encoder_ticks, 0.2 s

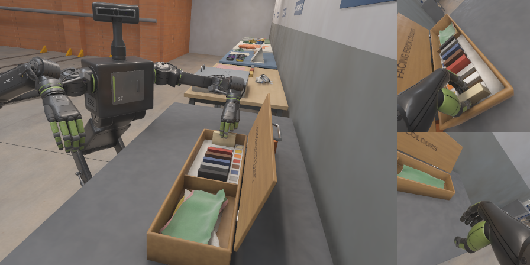R joints 75 79 -50 112 73 -75 31, 484 -385 1010, 16 0 -99, 99 0 16, 37, tips 15 21 124, 21 73 126, 4 73 125, -13 73 121, -28 75 110. L joints 70 58 -59 100 92 -75 -17, 489 241 888, -5 7 -100, -57 82 8, 15, tips 15 -32 124, 24 -61 126, 6 -61 125, -10 -42 56, -22 -42 51. Torso joints 310. Base. Camera 1188 -615 1357, -65 65 -39, 68 73 7
2900,2949,1483,3322,2874,1196,2405,37,15,21,124,21,73,126,4,73,125,-13,73,121,-28,75,110,2849,2712,1376,3186,3091,1199,1852,15,15,-32,124,24,-61,126,6,-61,125,-10,-42,56,-22,-42,51,310,0,0,2048

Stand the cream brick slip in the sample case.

2900,2949,1483,3322,2874,1196,2405,37,15,21,125,21,73,126,4,73,125,-12,73,121,-27,75,109,2843,2712,1375,3187,3087,1204,1851,0,18,-57,114,21,-46,121,5,-50,120,-11,-42,56,-21,-41,51,310,0,0,2048
